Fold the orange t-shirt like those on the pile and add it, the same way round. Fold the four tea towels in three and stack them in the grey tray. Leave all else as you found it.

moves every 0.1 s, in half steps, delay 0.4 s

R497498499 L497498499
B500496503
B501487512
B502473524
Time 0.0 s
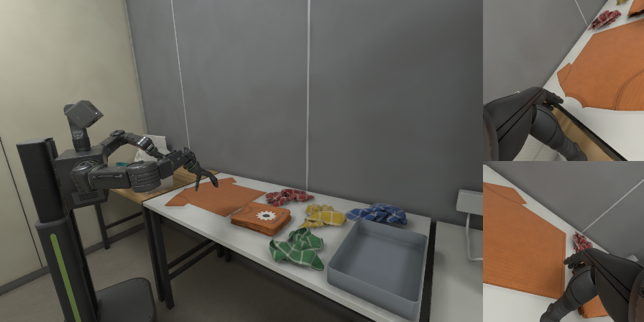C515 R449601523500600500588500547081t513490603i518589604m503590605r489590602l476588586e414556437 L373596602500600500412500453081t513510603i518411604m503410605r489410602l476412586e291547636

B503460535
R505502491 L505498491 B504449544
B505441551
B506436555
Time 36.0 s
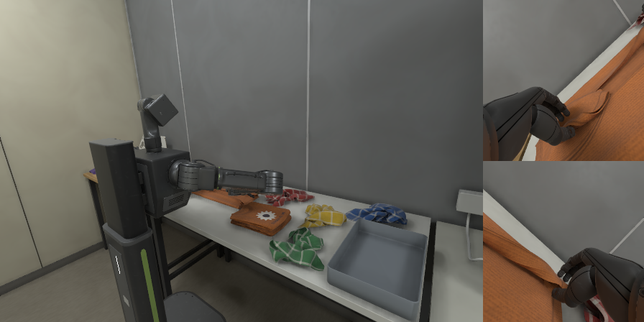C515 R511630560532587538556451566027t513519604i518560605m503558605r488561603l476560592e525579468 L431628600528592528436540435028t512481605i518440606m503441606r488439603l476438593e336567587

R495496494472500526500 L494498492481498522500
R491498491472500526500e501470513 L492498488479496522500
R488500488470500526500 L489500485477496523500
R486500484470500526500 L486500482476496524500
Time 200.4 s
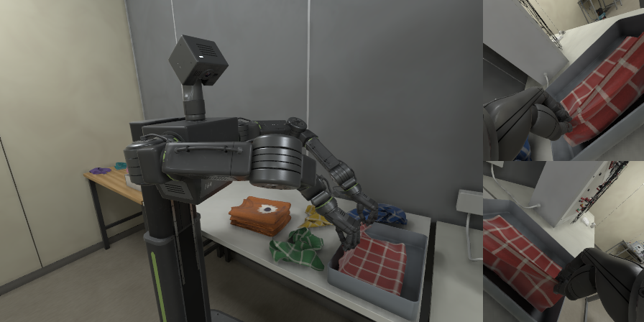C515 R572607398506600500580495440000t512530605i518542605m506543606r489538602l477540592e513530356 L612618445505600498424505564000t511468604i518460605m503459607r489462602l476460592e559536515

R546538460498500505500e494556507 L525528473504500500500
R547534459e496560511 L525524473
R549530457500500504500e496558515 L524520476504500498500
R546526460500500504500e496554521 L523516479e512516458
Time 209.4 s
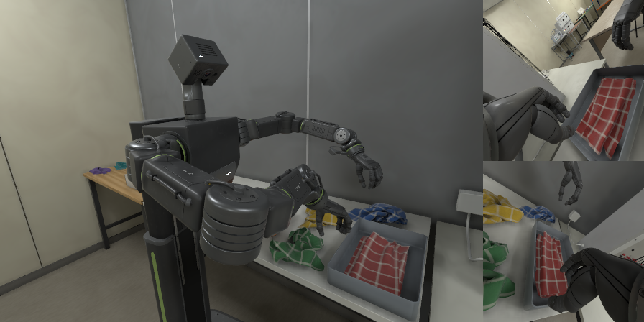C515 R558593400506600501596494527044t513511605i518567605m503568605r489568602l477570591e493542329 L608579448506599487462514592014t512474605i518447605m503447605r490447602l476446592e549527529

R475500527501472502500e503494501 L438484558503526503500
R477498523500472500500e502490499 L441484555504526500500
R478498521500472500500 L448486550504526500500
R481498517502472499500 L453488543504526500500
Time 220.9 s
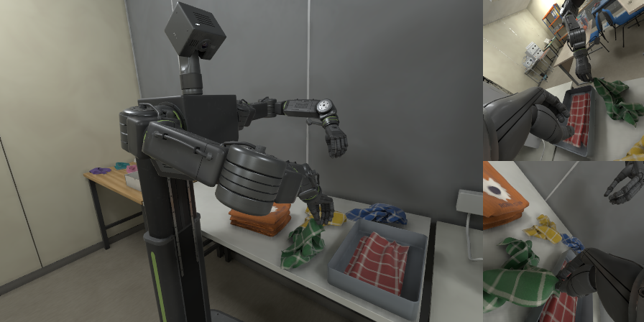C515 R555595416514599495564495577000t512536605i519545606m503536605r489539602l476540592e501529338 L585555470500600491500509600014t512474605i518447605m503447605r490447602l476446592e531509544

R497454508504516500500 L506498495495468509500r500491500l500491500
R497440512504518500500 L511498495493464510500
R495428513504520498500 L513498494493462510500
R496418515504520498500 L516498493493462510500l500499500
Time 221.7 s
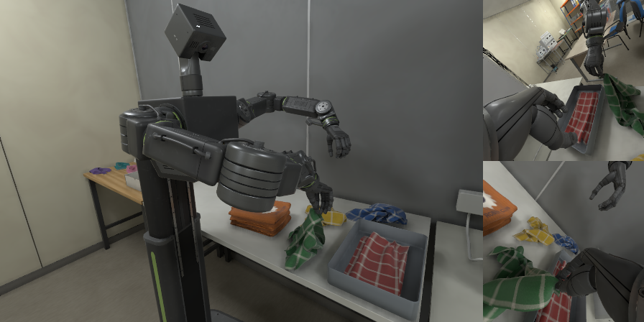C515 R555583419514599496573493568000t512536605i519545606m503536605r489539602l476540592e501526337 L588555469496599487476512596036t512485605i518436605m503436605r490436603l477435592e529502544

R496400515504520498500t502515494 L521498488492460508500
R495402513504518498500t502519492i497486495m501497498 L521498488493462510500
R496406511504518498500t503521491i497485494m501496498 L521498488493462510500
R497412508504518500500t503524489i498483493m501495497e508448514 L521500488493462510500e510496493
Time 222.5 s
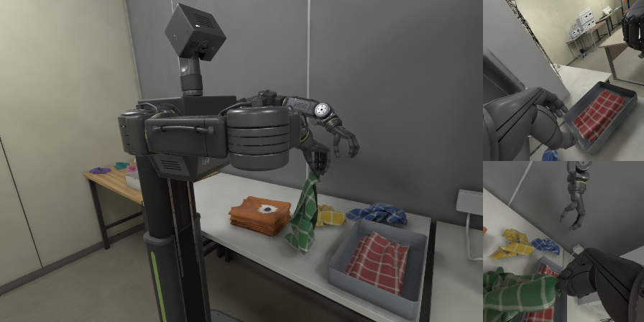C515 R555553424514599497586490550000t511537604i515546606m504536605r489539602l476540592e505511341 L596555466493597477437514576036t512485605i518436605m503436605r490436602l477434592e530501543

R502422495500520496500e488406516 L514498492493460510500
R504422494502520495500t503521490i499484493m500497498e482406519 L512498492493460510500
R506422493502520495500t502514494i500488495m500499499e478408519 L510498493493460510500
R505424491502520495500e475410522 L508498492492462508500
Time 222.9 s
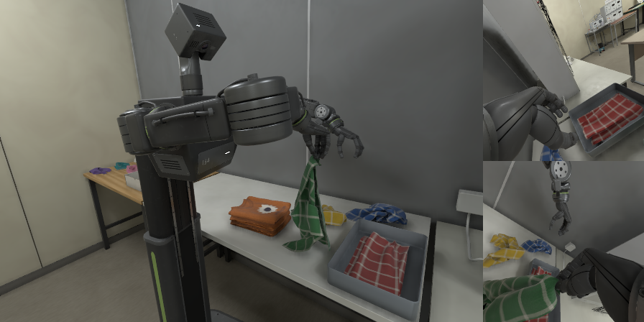C515 R555542424514599497590488541000t512537604i517546606m504535604r489539602l476540592e505503342 L599555464493596472423513563036t512485605i518436605m503436605r490436602l477434592e531500542

R507426490500520496500i496489496e473414523 L504498494486468508500
R506428489500520496500e475428522 L500500496475476509500
R508430488500520496500e475436522 L497500497466482508500
R510434489502522495500e471438524 L493502494462486508500
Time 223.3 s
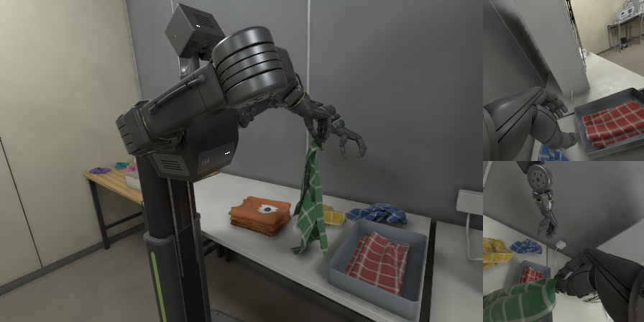C515 R556529423516599496594486531000t513538604i520545606m503536604r489539602l476540592e503488344 L601555463495594468411510544036t512485605i518436605m503436605r490436602l477434592e533496540

R510438489502522495500e474446525 L490502491462488508500
R510444487502520495500i500488496e476450526 L487502486462490508500
R510450487500520496500e475452527 L486504482462490508500
R511456486500520496500t502516494i499487495m501497499e479456527 L483504481460490509500
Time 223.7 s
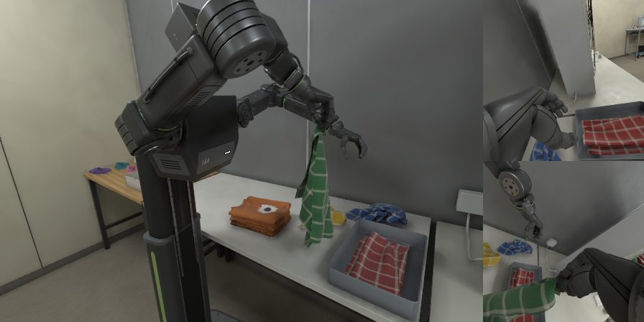C515 R558517421518598494597483519000t512537604i517545606m503536604r489539602l476540592e497473349 L602555462495588452405511529036t512485605i518436605m503436605r490436602l477434592e532495540

R511464486500520496500t502519492i497486495e484464527 L479506478459490507500e508492492
R512468484500520496500t503522490i497485494m500496498e485470524 L479506477459490507500e514484487
R513472481500520496500t502517492i498487495m500497498e483470525 L478508475462488508500
R515474476500520496500t502513495i501488496m500498499e485474524 L477506473462488508500
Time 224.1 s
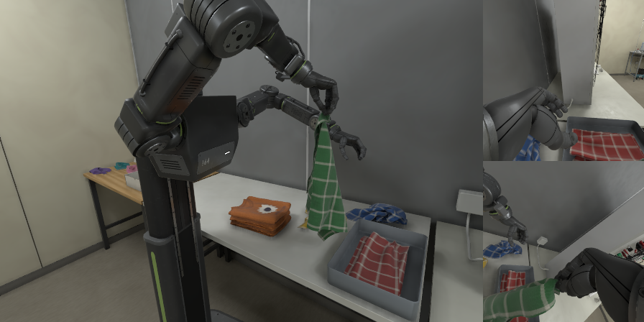C515 R560509419520598493598481507000t513537604i519544606m504536604r489539602l476540592e493465353 L600556459495575434403511521036t512485605i518436605m503436605r490436603l477434592e531497541

R518474472500520496500e491480519 L475506474462488508500
R518476472498520496500 L476508476459490507500
R519476470498520496500t501514494e494486516 L476508476459490507500
R520480467498520496500t501515494e490482522 L476508476459490507500
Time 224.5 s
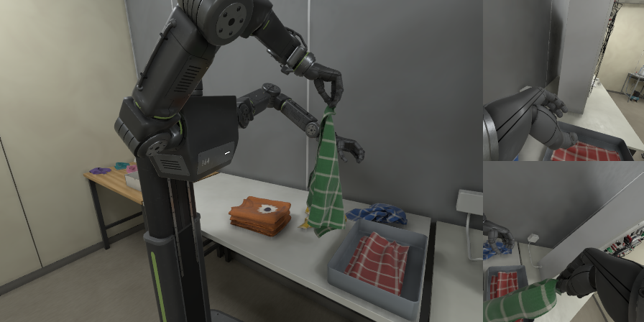C515 R563504417521597491598479498000t512537604i516545606m504536604r489539602l476540592e491461355 L598557455496561421402511514036t512485605i518436605m503436605r490436602l477434592e533495540

R520480467498520496500e488482523 L476506476462490508500
R518480468498520496500e494486520 L477506477462488508500
R516482471500520496500e497490519 L479506478462490508500
R514484472501520497500e498490521 L480506480460490509500
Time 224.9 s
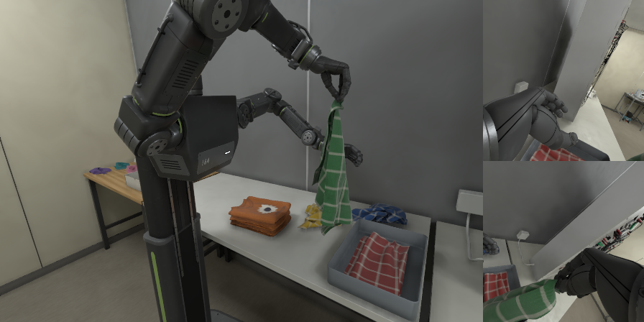C515 R567501412521597488596477487000t513537605i520545606m504535604r489539602l476540592e489458358 L595557451499542409401510505036t512485605i518436605m503436605r490436602l477434592e534501541

R512488477501520497500e496488526 L484506483459490507500
R509488481498518496500e496486530 L485506487460490509500
R505492487498514496500e498488525 L489504490470492507500
L491502495482494504500
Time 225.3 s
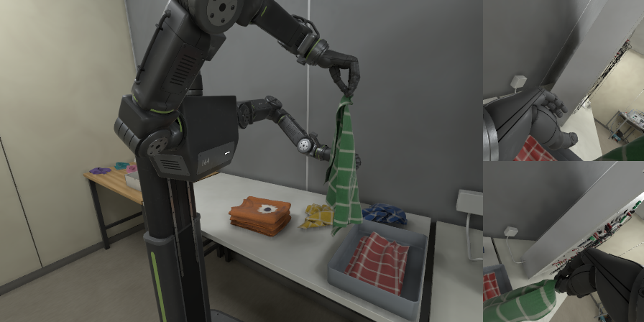C515 R570498407522597486594475475000t513537605i520545606m504535604r489539602l476540592e487455362 L592558447504519402400505497036t512485605i518436605m503436605r490436602l477434592e534512542

hold
R497498497500502500500
hold
hold
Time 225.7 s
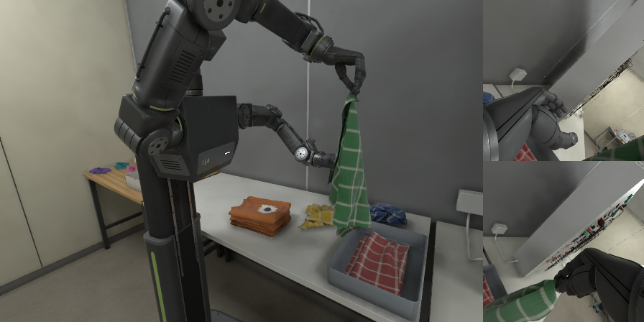C515 R572497404522596483591474468000t513537605i520545606m504535604r489539602l476540592e486454365 L590558445508502400400500492036t512485605i518436605m503436605r490436602l477434592e534520542

L497498499
hold
hold
hold
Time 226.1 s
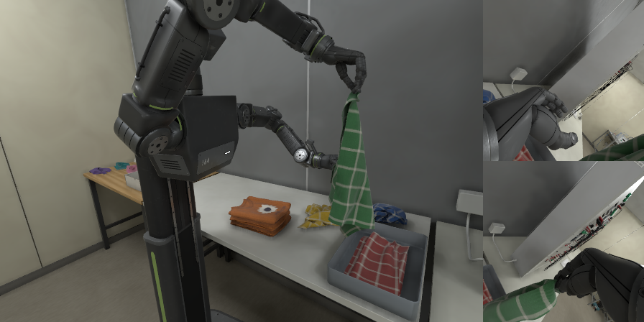C515 R572496404521596483591474467000t513537605i520545606m504535604r489539602l476540592e486453366 L590558445509500400400500491036t512485605i518436605m503436605r490436602l477434592e533522542

hold
hold
hold
hold
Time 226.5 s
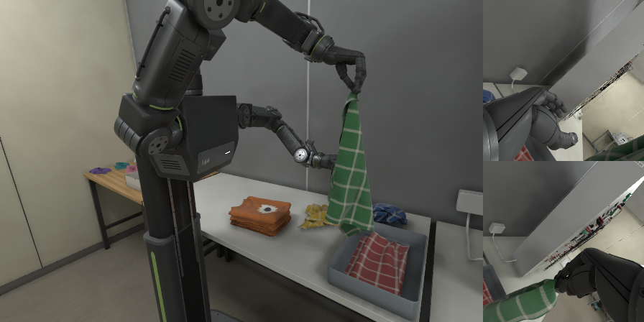C515 R572496404521596483591474467000t513537605i520545606m504535604r489539602l476540592e486453366 L590558445509500400400500491036t512485605i518436605m503436605r490436602l477434592e533522542

hold
hold
hold
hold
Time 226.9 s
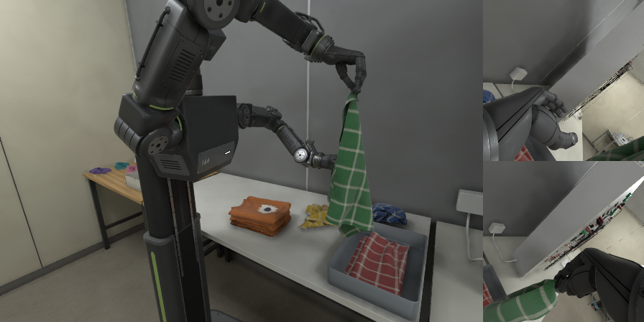C515 R572496404521596483591474467000t513537605i520545606m504535604r489539602l476540592e486453366 L590558445509500400400500491036t512485605i518436605m503436605r490436602l477434592e533522542

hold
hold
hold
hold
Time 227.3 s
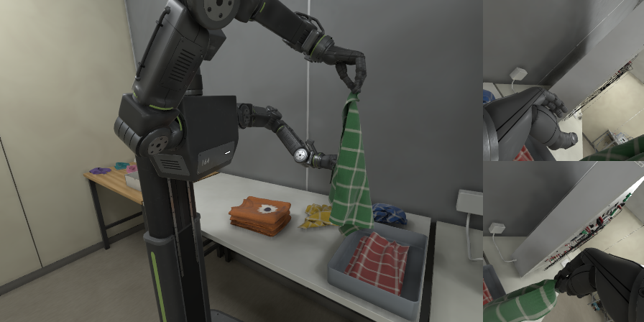C515 R572496404521596483591474467000t513537605i520545606m504535604r489539602l476540592e486453366 L590558445509500400400500491036t512485605i518436605m503436605r490436602l477434592e533522542

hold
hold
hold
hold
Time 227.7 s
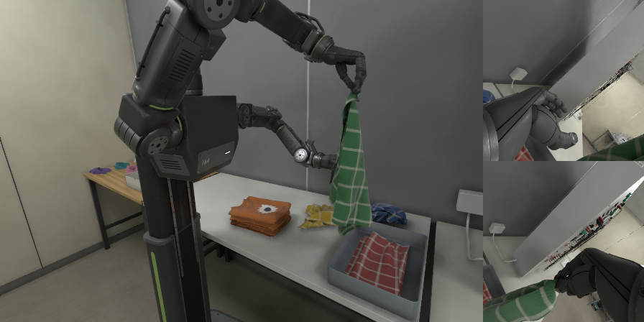C515 R572496404521596483591474467000t513537605i520545606m504535604r489539602l476540592e486453366 L590558445509500400400500491036t512485605i518436605m503436605r490436602l477434592e533522542

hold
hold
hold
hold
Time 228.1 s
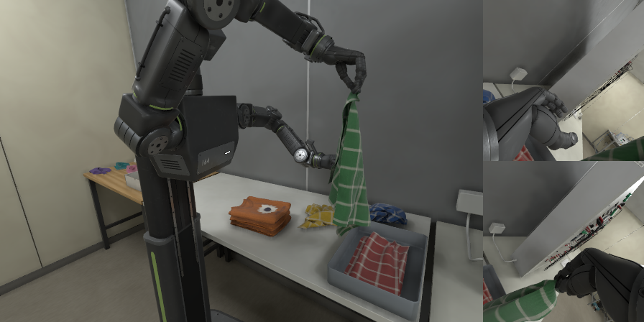C515 R572496404521596483591474467000t513537605i520545606m504535604r489539602l476540592e486453366 L590558445509500400400500491036t512485605i518436605m503436605r490436602l477434592e533522542

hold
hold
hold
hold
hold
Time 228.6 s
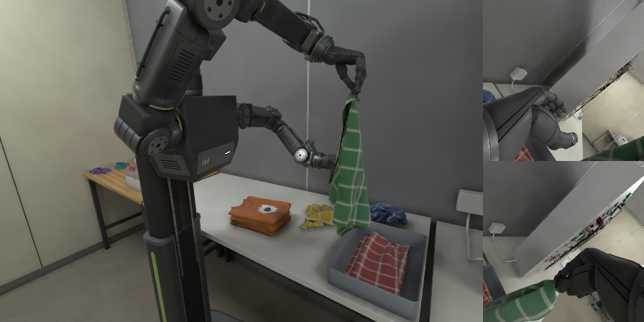C515 R572496404521596483591474467000t513537605i520545606m504535604r489539602l476540592e486453366 L590558445509500400400500491036t512485605i518436605m503436605r490436602l477434592e533522542

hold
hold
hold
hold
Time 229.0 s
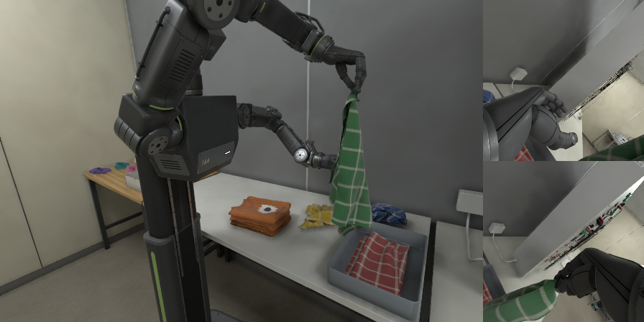C515 R572496404521596483591474467000t513537605i520545606m504535604r489539602l476540592e486453366 L590558445509500400400500491036t512485605i518436605m503436605r490436602l477434592e533522542

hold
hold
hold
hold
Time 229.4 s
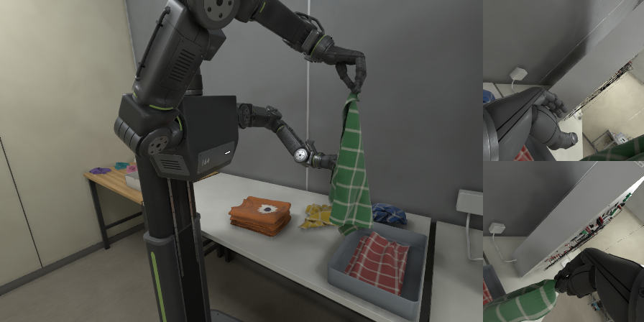C515 R572496404521596483591474467000t513537605i520545606m504535604r489539602l476540592e486453366 L590558445509500400400500491036t512485605i518436605m503436605r490436602l477434592e533522542

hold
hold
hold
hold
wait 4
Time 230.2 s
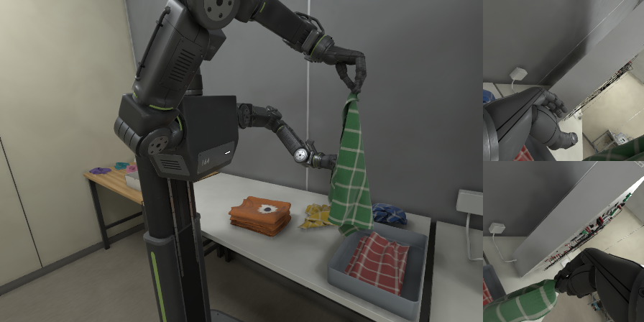C515 R572496404521596483591474467000t513537605i520545606m504535604r489539602l476540592e486453366 L590558445509500400400500491036t512485605i518436605m503436605r490436602l477434592e533522542

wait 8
R497500497500502500500 L492498497500496500500
R498500495500506500500 L488498497500490500500
R497500493500508500500 L481498496500486500500
R498498490500510500500 L477498497500482500500
R497498488500512500500e500496515 L474498496500482500500
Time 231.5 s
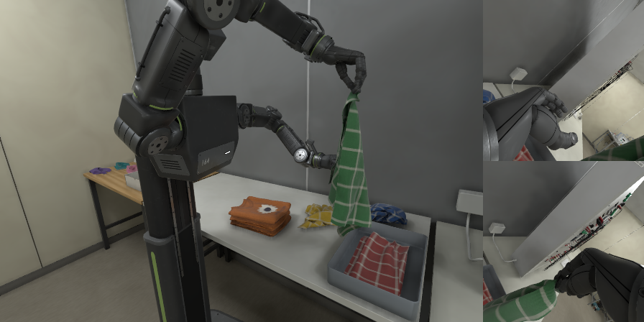C515 R572496404521596483591474467000t513537605i520545606m504535604r489539602l476540592e486453366 L590558445509500400400500491036t512485605i518436605m503436605r490436602l477434592e533522542

R499498487500514500500e498494521 L472498497500482500500
R498498486500516500500e499494522 L470498496500484500500
R498498486500518500500 L467498495500484500500
R499498483500518500500 L464496494500484500500
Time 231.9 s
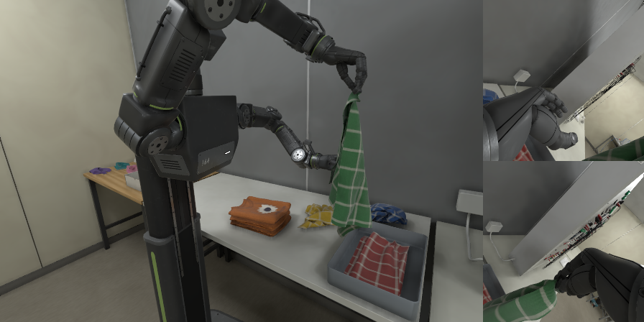C515 R572497403521596482589474463000t513537605i520545606m504535604r489539602l476540592e487453366 L588558445515500401401500485036t512485605i518436605m503436605r490436602l477434592e533522542

R499498483500520500500e514508507 L464496494500482500500
R500498480499520498500e519512503 L466498493499482498500
R501498482499520498500e519514503 L465498491499482498500
R501500482499520498500e515510509 L467498490500484500500
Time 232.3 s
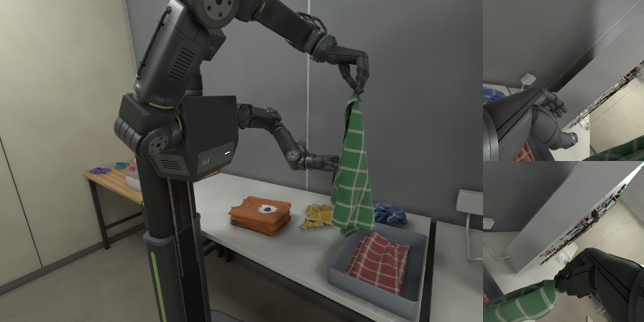C515 R573497401519596481586474456000t513537605i520545606m504535604r489539602l476540592e486452369 L585558444525500403403500475036t512485605i518436605m503436605r490436602l477434592e533524542

R499498483500520500500e509504516 L466498489500484500500
R499500483500520500500e503498523 L468498488500484500500
R498498481500520500500e501496528 L467498486500482500500
R499498483500520500500e500494530 L471498484500482500500
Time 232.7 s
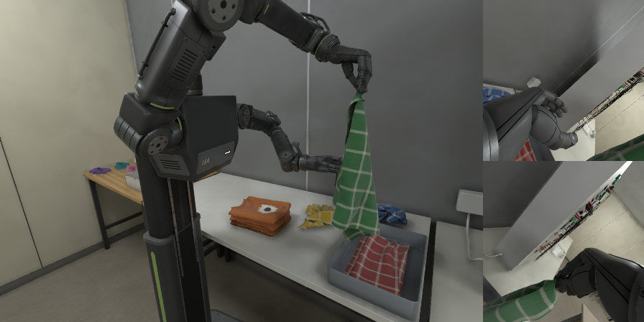C515 R573496398517596479581474447000t513537605i520545606m504535604r489539602l476540592e488453370 L580558443535500406406500465036t512485605i518436605m503436605r490436602l477434592e532529541

R499498483500520500500e500494530 L475498483500482500500
R499498483500518500500e500494530 L476498480500482500500
R500498485500516500500e500496529 L477498477500482500500e475582468
R498496486499514498500e499498527 L478498475499482498500e468590462
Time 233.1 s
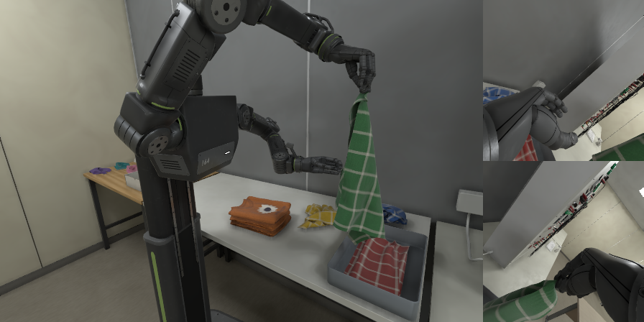C515 R574497395514596477574474438000t513537605i520545606m504535604r489539602l476540592e489454373 L575558442543500410410500457036t512485605i518436605m503436605r490436602l477434592e530537540

R497498488499514498500e500500524 L479498472500482500500e463592455
R498498490500512500500e501500522 L480498470500482500500e461592447
R498498490500510500500e504500518 L479498468500480500500e460590439
L480500465500480500500e458586431
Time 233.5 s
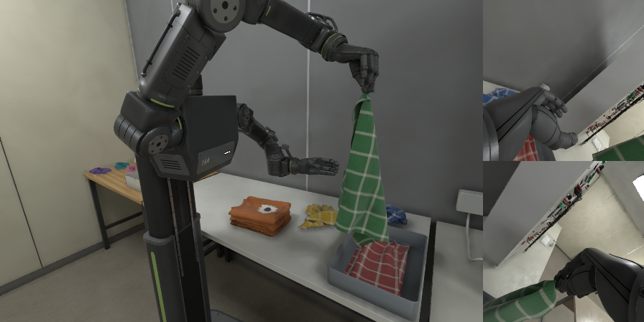C515 R574497393511596476567475430000t513537605i520545606m504535604r489539602l476540592e489452378 L572558439553500415415500447036t512485605i518436605m503436605r490436602l477434592e526552534

L480500465500480500500e457580427
L479498463500482500500e455574424
L479498463499482498500e452570423
L480498465499482498500e448564418
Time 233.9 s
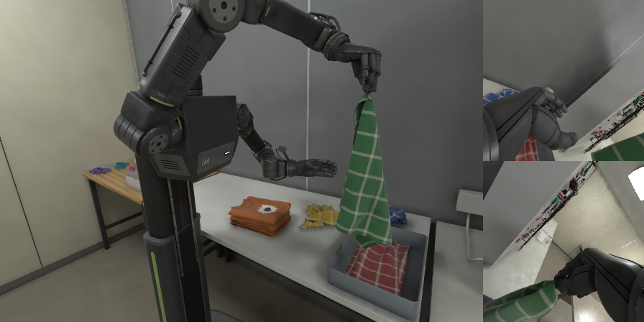C515 R574497391510596475563474427000t513537604i520545606m504535604r489539602l476540592e489452381 L570558435561500421421500439036t512485605i518436605m503436605r490436602l477434592e521563528

L480498465500480500500e443558416
L484498468500480500500e441550417
L484498468500480500500e442542419
L485500472502482499500e443534422
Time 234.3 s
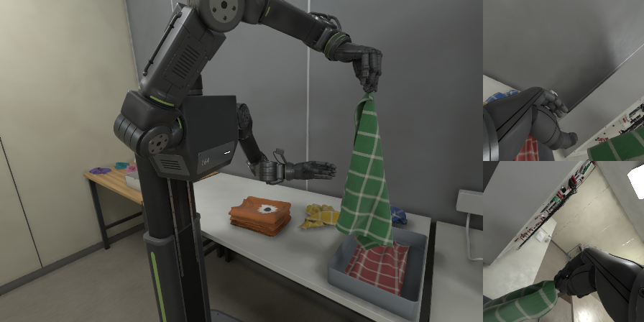C515 R574497391510596475562474426000t513537604i520545606m504535604r489539602l476540592e489452382 L567558429569500428428500431036t512485605i518436605m503436605r490436602l477434592e514576516

L484498474502482499500e445528426
L486500478500482500500e449522431
L487498482500482500500e454516437
L492498488500486500500e469510455
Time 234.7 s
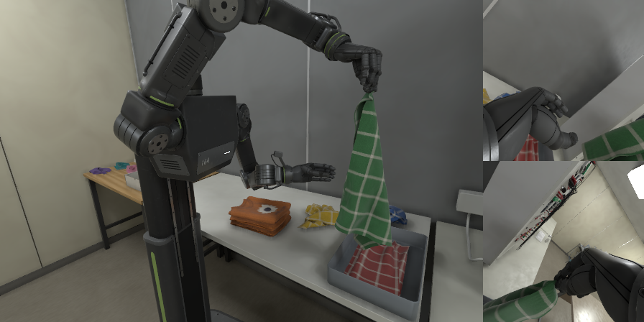C515 R574496391510596475562474426000t513537604i520545606m504535604r489539602l476540592e489452382 L565558424577500436436500423036t512485605i518436605m503436605r490436602l477434592e505585502

hold
hold
hold
hold
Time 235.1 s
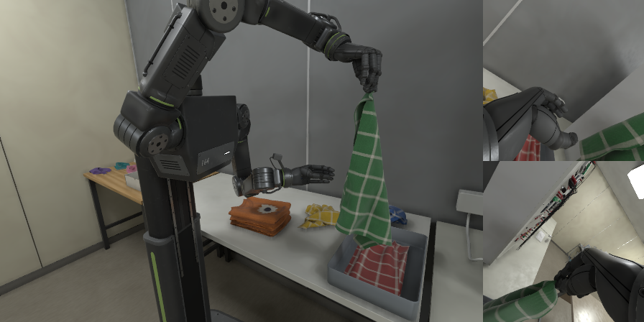C515 R574497391510596475562474426000t513537604i520545606m504535604r489539602l476540592e489452382 L564558421583500444444500417036t512485605i518436605m503436605r490436602l477434592e496589491

hold
hold
L500500500
hold
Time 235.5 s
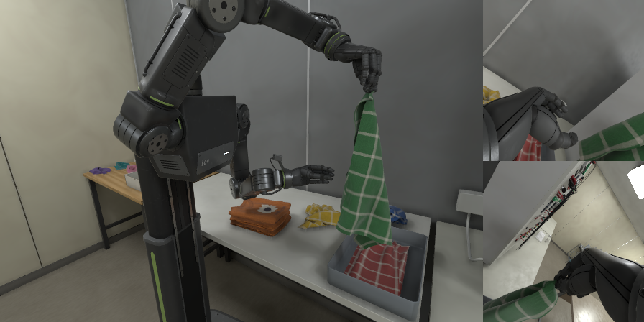C515 R574497391510596475562474426000t513537604i520545606m504535604r489539602l476540592e489452382 L563558420585501447447500415036t512485605i518436605m503436605r490436602l477434592e494589488

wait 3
L499506492e493502494
L502512484499502498500e485502487
L503522472e474504476
L504526465500504500500e466504469
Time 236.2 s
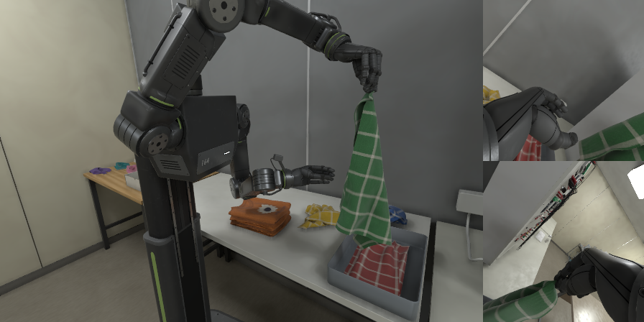C515 R574497391510596475562474426000t513537604i520545606m504535604r489539602l476540592e489452382 L564558420585501447447500415036t512485605i518436605m503436605r490436602l477434592e494589488

L505530463e464502463
L507528462500504500500e476502465
L511524465500504500500e493502470
L512518468500504500500
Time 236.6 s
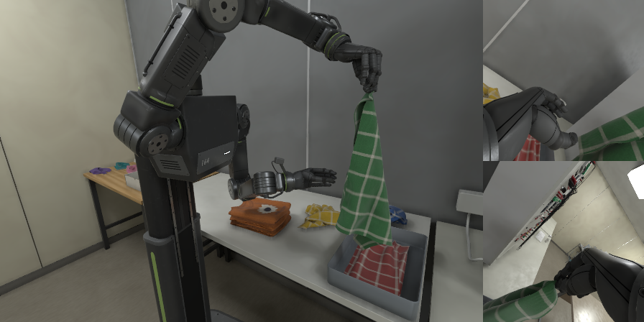C515 R574497391510596475562474426000t513537604i520545606m504535604r489539602l476540592e489452382 L565561417584500446446500416036t512485605i518436605m503436605r490436602l477434592e491590484

L518510477
L521504484
L525500491
L526496495
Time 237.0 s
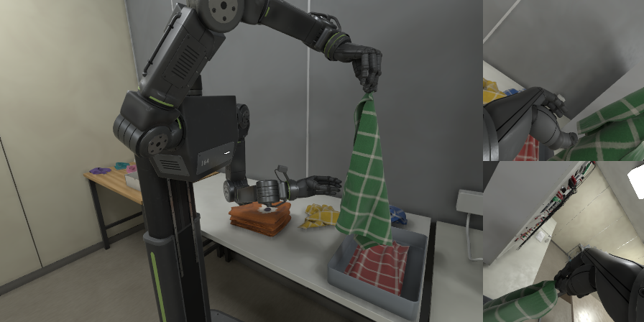C515 R574497391510596475562474426000t513537604i520545606m504535604r489539602l476540592e489452382 L566565412583500445445500417036t512485605i518436605m503436605r490436602l477434592e488590480

L525494498
L524494500
L522492501
L518490501
